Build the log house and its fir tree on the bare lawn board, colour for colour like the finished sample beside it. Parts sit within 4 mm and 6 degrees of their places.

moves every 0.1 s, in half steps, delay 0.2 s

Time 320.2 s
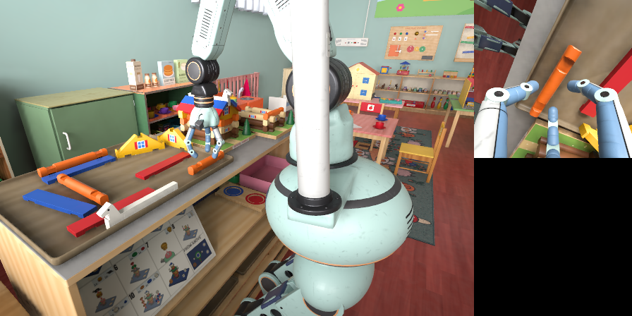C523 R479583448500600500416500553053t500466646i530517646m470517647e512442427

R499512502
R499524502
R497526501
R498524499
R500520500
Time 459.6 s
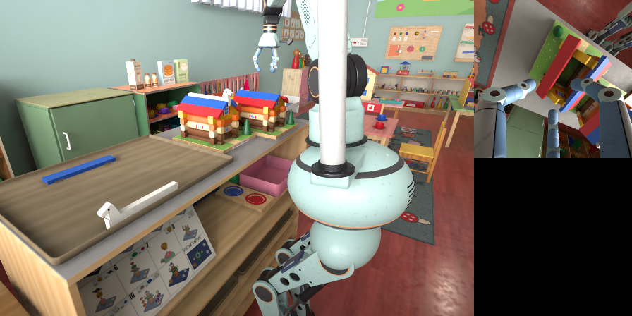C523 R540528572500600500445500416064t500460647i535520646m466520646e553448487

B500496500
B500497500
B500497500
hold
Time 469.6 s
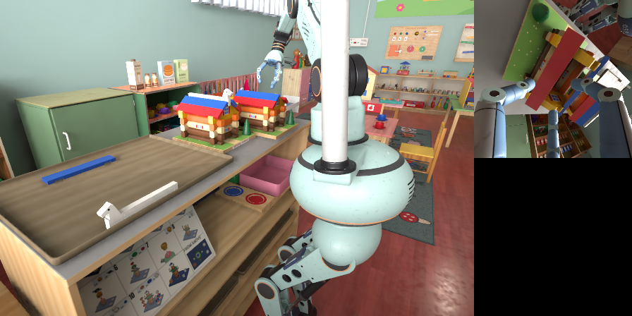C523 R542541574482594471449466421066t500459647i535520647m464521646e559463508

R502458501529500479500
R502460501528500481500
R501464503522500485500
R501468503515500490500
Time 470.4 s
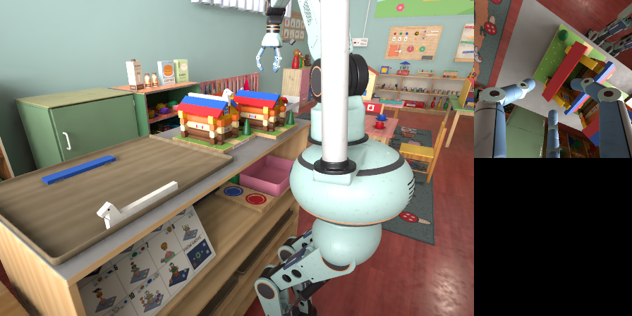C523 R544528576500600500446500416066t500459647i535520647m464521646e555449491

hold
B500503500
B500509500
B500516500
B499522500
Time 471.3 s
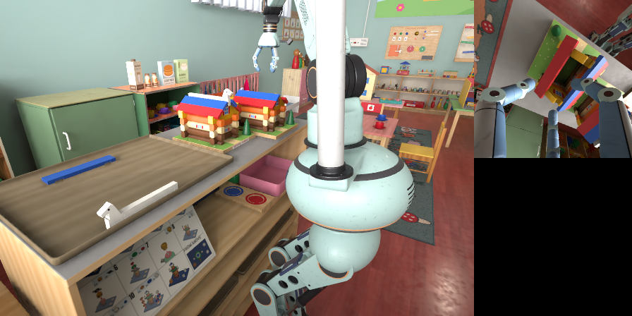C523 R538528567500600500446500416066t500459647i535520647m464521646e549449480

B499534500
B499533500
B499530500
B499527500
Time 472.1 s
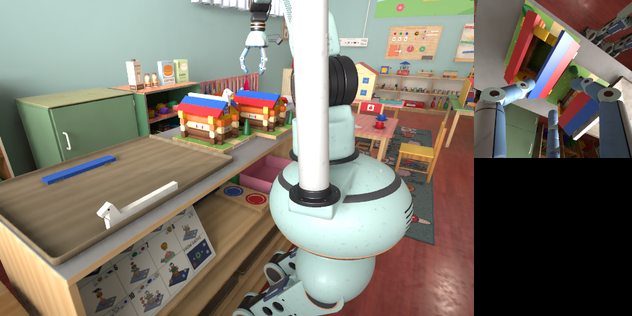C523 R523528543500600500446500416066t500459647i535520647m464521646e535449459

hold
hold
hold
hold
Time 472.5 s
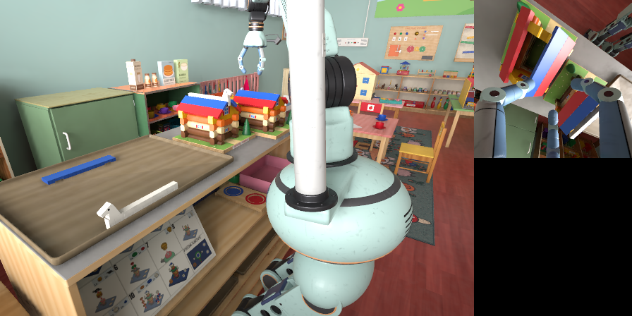C523 R523528543500600500445500416066t500459647i535520647m464521646e535449458

R496484495t500497500i503502500m497502500
R487474491t500495500i504502500m496502500
R461484472500502500500t500496500
R434500451500506500500
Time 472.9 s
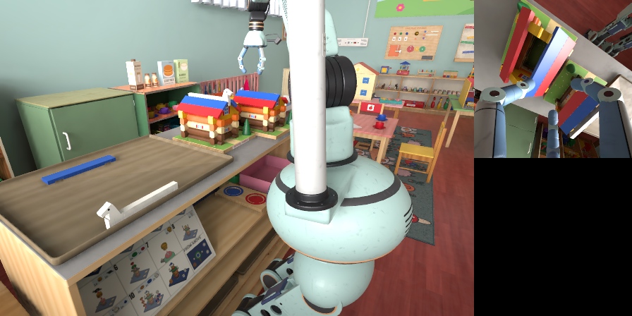C523 R522526543500600500445500416068t500458647i536521647m463521646e534448457

R420512441500512500500
R416522437500518500500
R416528437498524499500
R419528440497528501500
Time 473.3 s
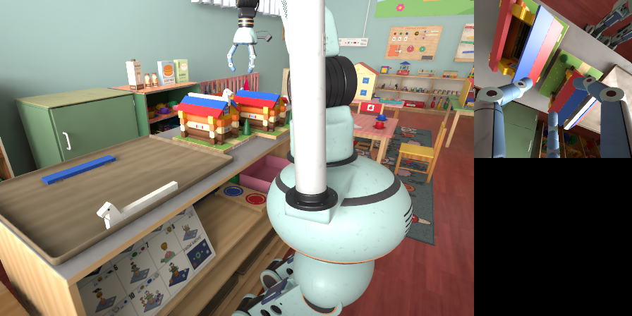C523 R505527530500600501438501421074t500455647i539522647m461523646e529444448

R417528439499530502500
R417528439499532502500
R417530439500532500500
R417532439500532500500
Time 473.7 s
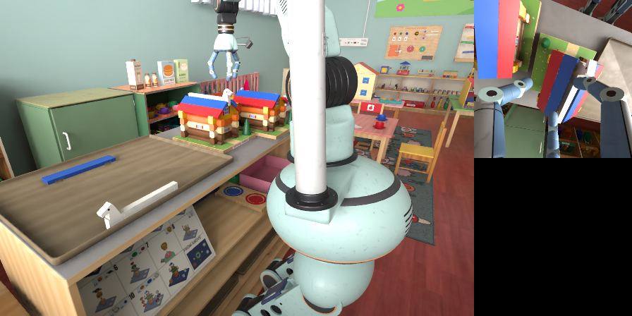C523 R487533516500600501422500437074t500455647i539522647m461523646e524442443

R417530439499532502500
R415530438499532502500
R417530439499530502500
R419530440499530502500
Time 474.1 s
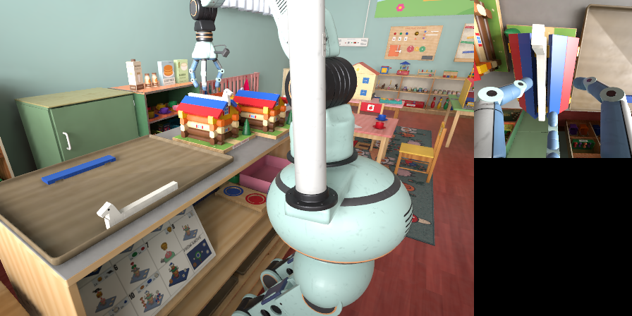C523 R470539504500600501411501455074t500455647i539522647m461523646e518443439

R419530440497532501500
R417530439497532501500
R417530439500532500500
R417530439500532500500
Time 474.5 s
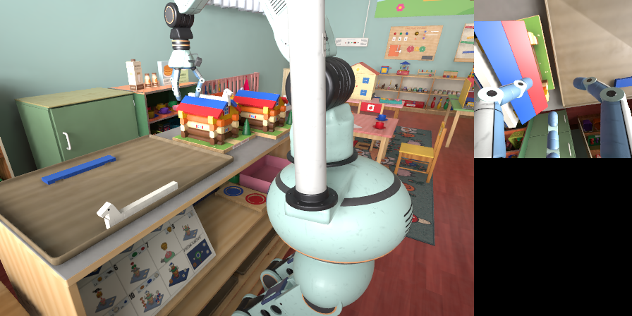C523 R452546491500600500403500478074t500455647i539522647m461523646e509447438

R417532439499532502500
R417532439499532502500
R417530439499530502500
R415530438499530502500
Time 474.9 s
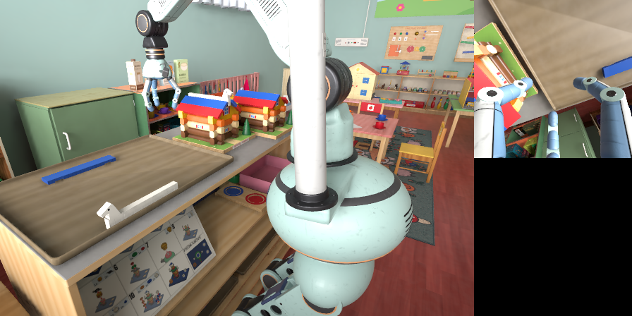C523 R431554475500600500400500505074t500455647i539522647m461523646e499453436

R418530442501532503500
R418530442502532501500
R415530438500532500500
R417532439499530502500
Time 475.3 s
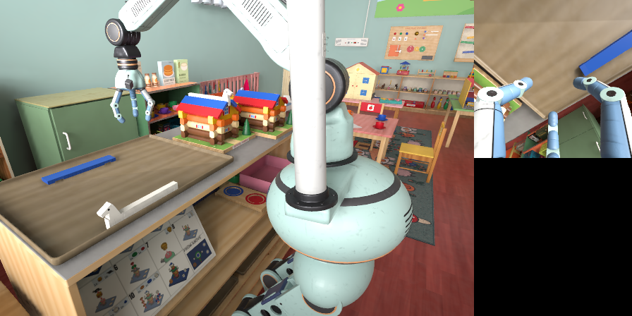C523 R413561462500600501404500529074t500455647i539522647m461523646e486462432

R419536440499528502500
R419538440499526502500
R421546444499522502500
R426552448499514502500
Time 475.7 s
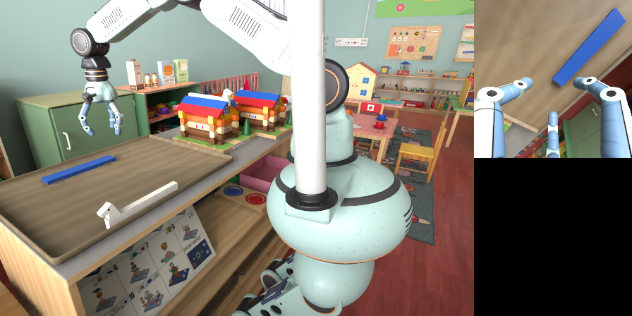C523 R397567450500600501412500547074t500455647i539522647m461523646e474477427

R444554461501508503500
R464552474
R482540488
R495526497
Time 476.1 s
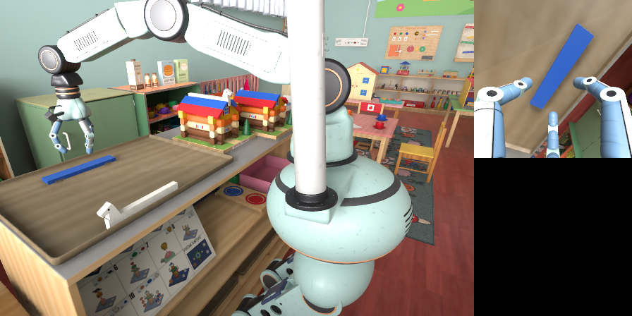C523 R382580439500600501417499556074t500455647i539522647m461523646e464494423

R500514500
R500508500500500500500
hold
R500502500
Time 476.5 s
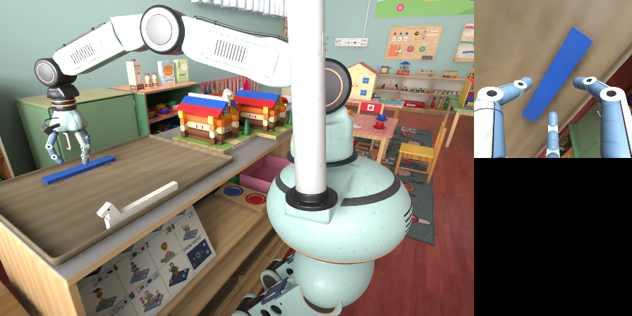C523 R381584439499600501417499556074t500455647i539522647m461523646e463497423

hold
hold
hold
R500510504
R499520506
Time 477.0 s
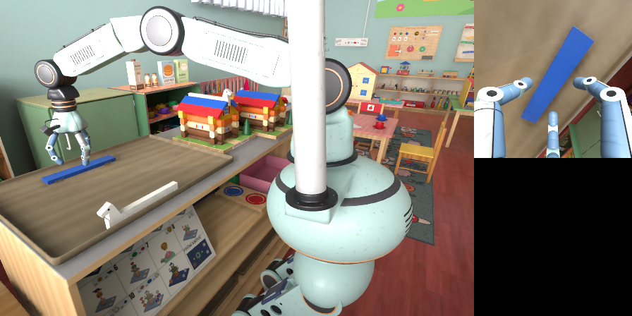C523 R381584439499600501417499556074t500455647i539522647m461523646e463497423

R500522504
R501520503500502500500
R500516500
R500514500
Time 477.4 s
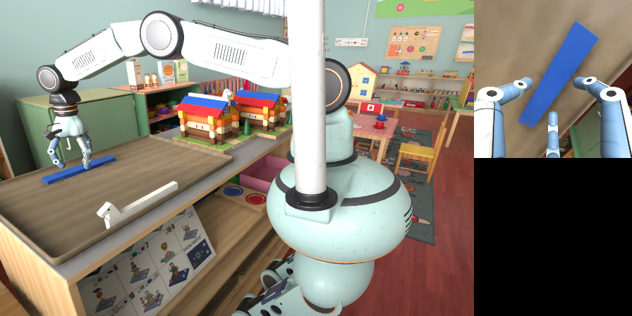C523 R381589440500600501417499556074t500455647i539522647m461523646e463499423

R500514500
R500514500
R500508500
Ri501501500
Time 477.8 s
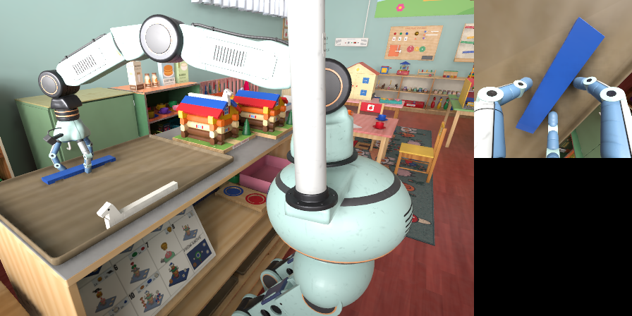C523 R381591439499600501417499556074t500455647i539522647m461522646e462501423

hold
Rt500499500
Ri501502500
R500502500
R500498500m500501501
R500496500i501502500
Ri501500500
Ri500499500
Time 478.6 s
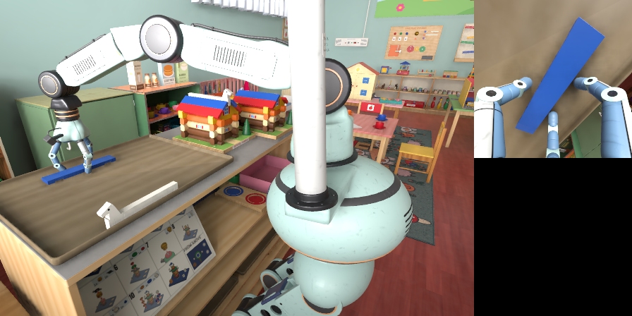C523 R381591439499600501417499556076t500454647i539524646m460523647e462501423

Rm500499500
Rt500510500i491494500m509494499
Rt500518500i489494500m510493499
Rt500516500i491495500m509495500
hold
Rt500509499i496497500m504497500
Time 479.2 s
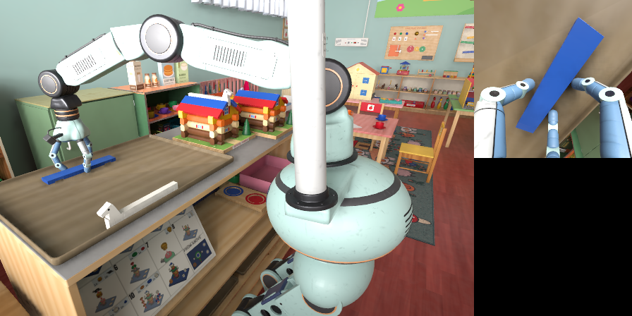C523 R381591439499600501417499556057t500466647i532519647m468519646e463501423

Rt500512498i495495500m505495500
Rt500514496i493492499m507492498
Rt500516494i493490498m507490497
Rt500517493i492487497m508487496
Rt500518492i492485496m508485495
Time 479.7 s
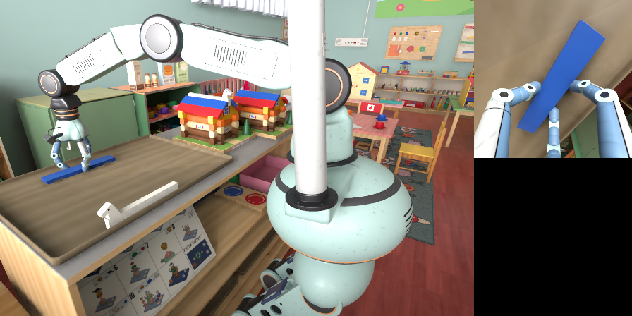C523 R381591439499600501417499556051t500470647i530519647m470519647e463501423

hold
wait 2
R500488500
R500472500
R500452500
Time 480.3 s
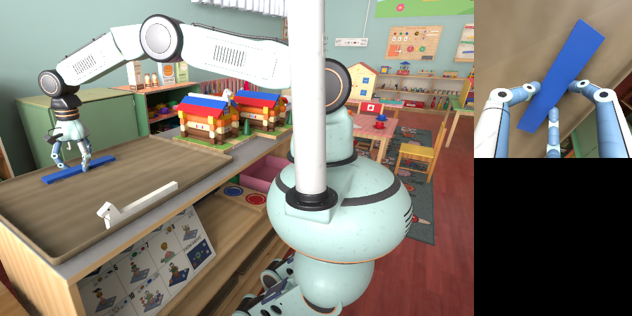C523 R381591439499600501417499556050t500469647i529518647m471518646e463500423

R500432500
R501412498
R501396498
R500390500
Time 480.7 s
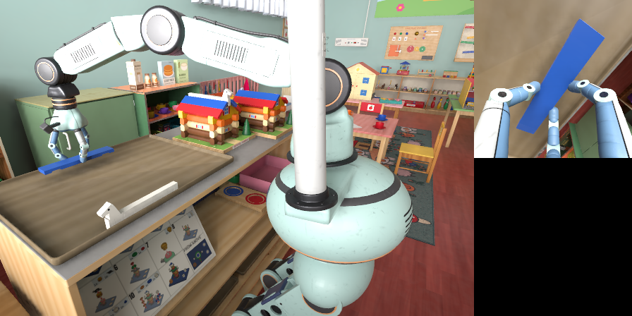C523 R381575439499600501417499556050t500469647i529518647m471518646e465493423

R500390500
R500392500
R500394500
R500414500
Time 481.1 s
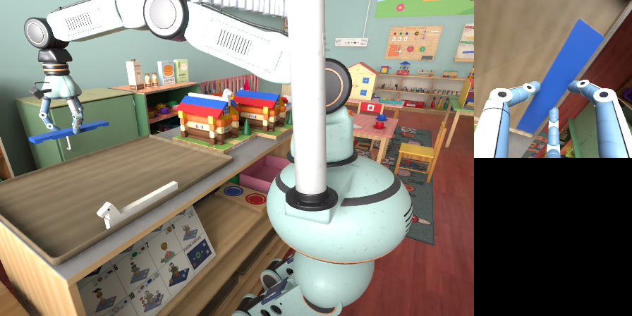C523 R381554439499600501417499556050t500469647i529518647m471518646e467487422

R498436499498498499500
R501456498
R504480500
hold
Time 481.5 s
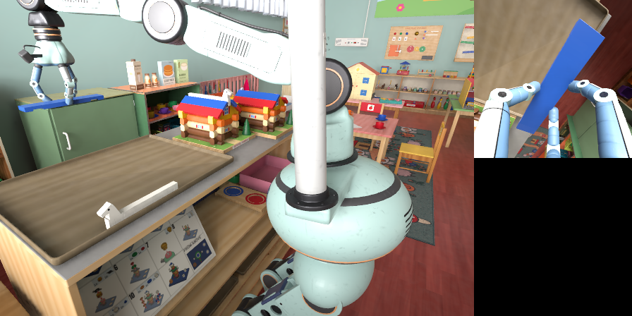C523 R381536439499600500417499556050t500469647i529518647m471518646e464495422

hold
hold
hold
R500500500
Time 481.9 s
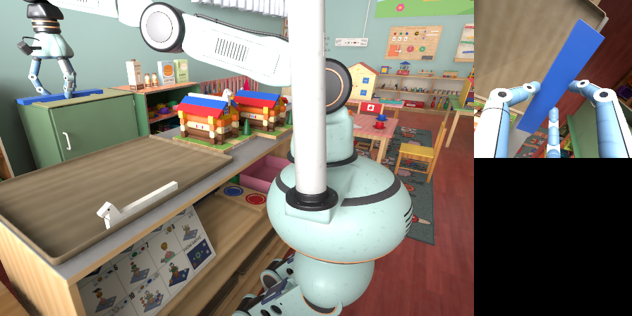C523 R381535439499600500417499556050t500469647i529518647m471518646e464495422

R500498500
R500492500
R503486499
hold
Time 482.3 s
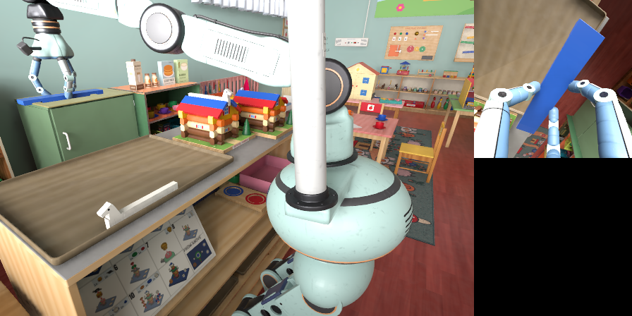C523 R381534439499600500417499556050t500469647i529518647m471518646e464496422

hold
hold
R500496500
R503494499
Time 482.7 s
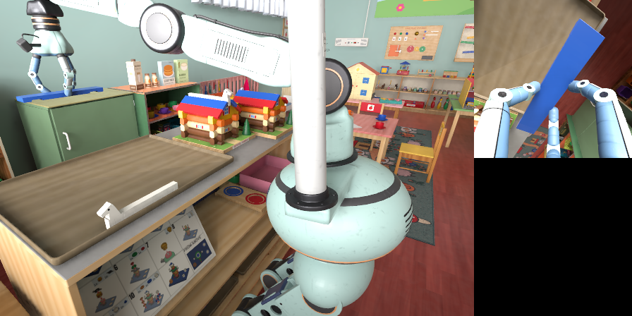C523 R382533439499600500417499556050t500469647i529518647m471518646e464496422

R503494499
R500498500
hold
hold
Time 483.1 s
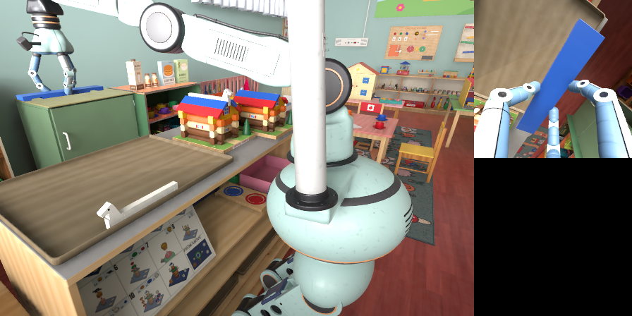C523 R382532439499600500417499556050t500469647i529518647m471518646e464495422

R500496500
R503492499
R503492499
R500498500
hold
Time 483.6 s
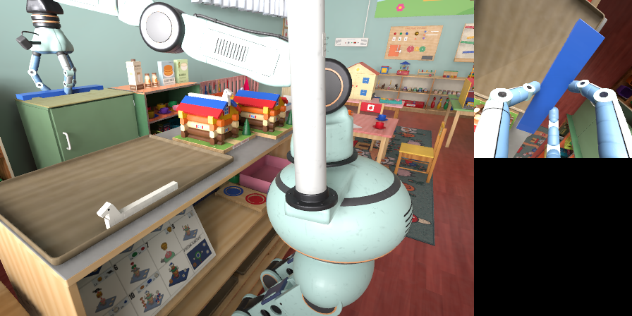C523 R383531439499600500417499556050t500469647i529518647m471518646e464495422

hold
B500499500
B500496500
B500490500
R501498503500500500500 B500484500
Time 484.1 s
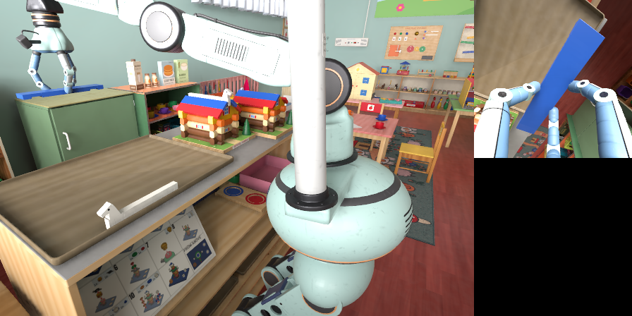C523 R383531440499600500417499556050t500469647i529518647m471518646e464495422

R503498504 B500478499
B500473499
B500469499
B500466499
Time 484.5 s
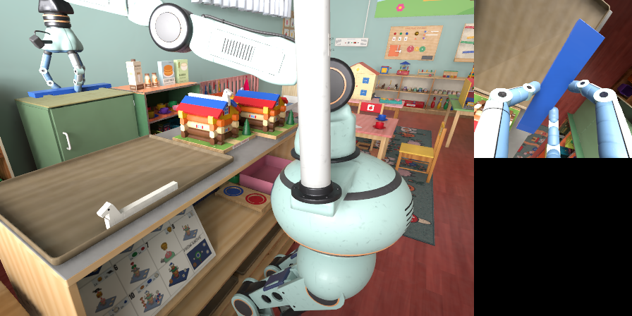C523 R388531447499600501417499556050t500469647i529518647m471518646e469495430

B500466499
B500468499
B500471500
B500475500
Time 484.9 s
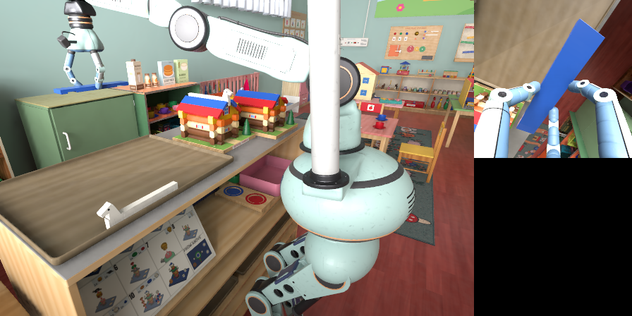C523 R397531462499600500417499556050t500469647i529518647m471518646e478495443

B500480499
B500485499
B500491500
hold
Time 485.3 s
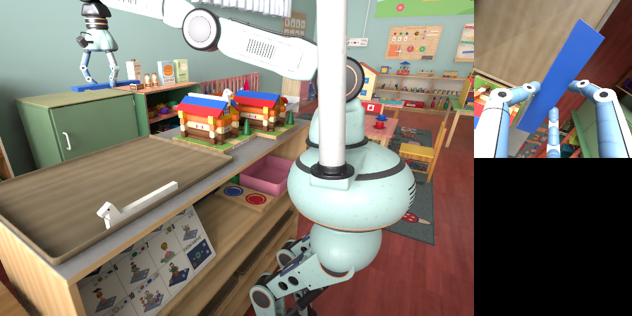C523 R402531469499600500418499557050t500469647i529518647m471518646e483495451

hold
hold
hold
hold
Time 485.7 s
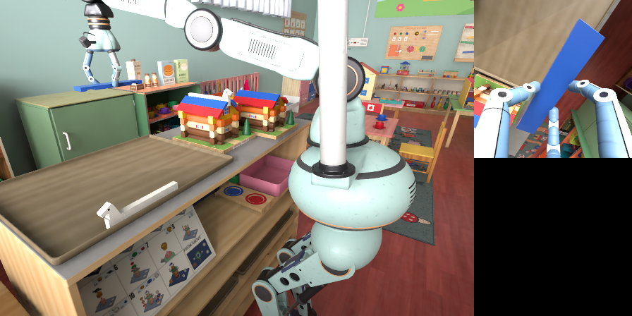C523 R402531468499600500417499556050t500469647i529518647m471518646e483495451

hold
hold
R507500508e520448504
R521500516
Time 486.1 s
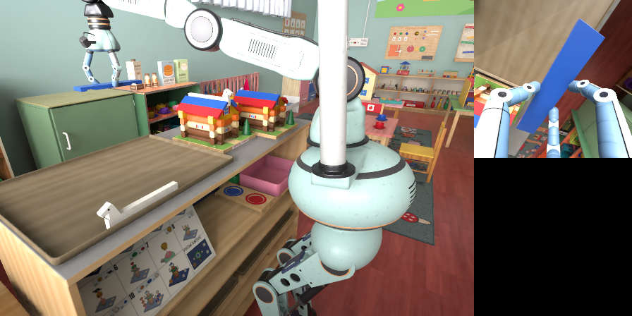C523 R402531469499600500417499556050t500469647i529518647m471518646e483495451

R542498527499504502500
R555502537496508503500
R571504550495512502500
R584504559492518502500
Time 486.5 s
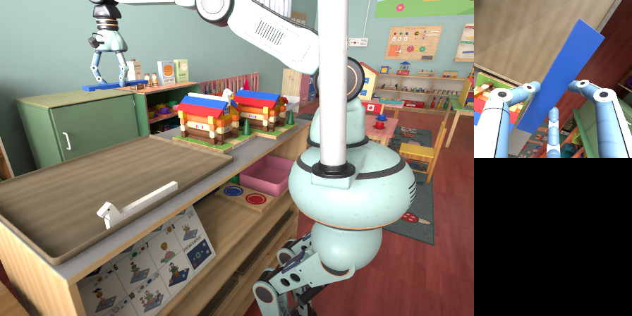C523 R411531476498600499420499560050t500469647i529518647m471518646e495473454

R588504564490526506500
R588506564488532505500
R588506564485534503500
R588506564485534503500
